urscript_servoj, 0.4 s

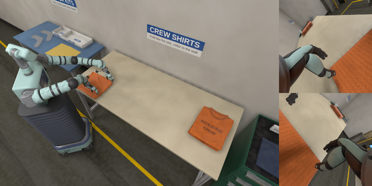R joints 103 12 -110 89 101 -97 173, 457 13 78, 0 0 -100, 77 -64 0, 50, tips 13 8 105, 18 70 106, 4 71 105. L joints 58 34 -42 61 91 -66 -9, 625 155 74, 0 0 -100, -65 76 0, 50, tips 13 -8 104, 18 -70 105, 4 -71 105. Torso joints 276. Base. Camera 698 -1112 1317, 12 63 -77, 97 -23 -3
servoj([1.7948, 0.2171, -1.9184, 1.5526, 1.7549, -1.6888, 3.0207]) # right
rq_move(97) # right
set_thumb([0.013, 0.008, 0.105]) # right
set_index([0.018, 0.070, 0.106]) # right
set_middle([0.004, 0.071, 0.105]) # right
servoj([1.0091, 0.6004, -0.7257, 1.0731, 1.5870, -1.1531, -0.1502]) # left
rq_move(97) # left
set_thumb([0.013, -0.008, 0.104]) # left
set_index([0.018, -0.070, 0.105]) # left
set_middle([0.004, -0.071, 0.105]) # left
set_torso([0.276])
set_base([0.000, 0.000, 0.0000])

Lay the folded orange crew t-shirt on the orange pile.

servoj([1.8526, 0.1679, -2.0324, 1.4862, 1.8307, -1.5671, 3.0179]) # right
rq_move(96) # right
servoj([1.0235, 0.5573, -0.7288, 1.0032, 1.5750, -1.1273, -0.1914]) # left
rq_move(96) # left
set_base([0.000, 0.000, 0.0001])
